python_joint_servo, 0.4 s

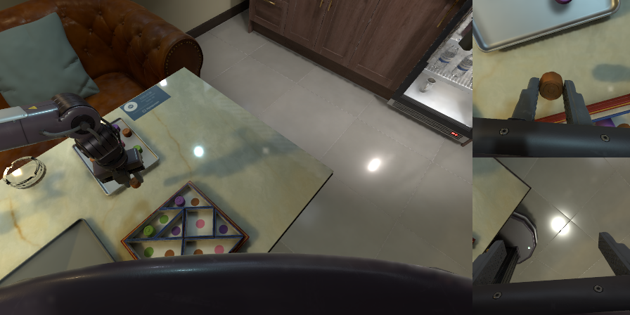R joints -15 146 11 83 -83 54 100, 457 -437 485, 0 0 -100, 0 -100 0, 110. L joints 87 61 -114 105 -64 -8 -26, 421 297 78, 1 0 -100, 37 -93 0, 28. Torso joints 750. Base. Camera 123 -2 696, 52 -1 -86, -2 -100 0
right.servo_j([-0.261, 2.551, 0.184, 1.450, -1.456, 0.950, 1.747])
right.gripper.move(0.110)
left.servo_j([1.526, 1.060, -1.992, 1.836, -1.125, -0.147, -0.447])
left.gripper.move(0.028)
torso.move(0.750)
base.move(0.000, 0.000, 0.000)

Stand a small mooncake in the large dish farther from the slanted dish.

right.servo_j([-0.262, 2.552, 0.183, 1.449, -1.456, 0.950, 1.746])
left.servo_j([1.482, 0.987, -2.008, 2.126, -1.145, -0.307, -0.121])
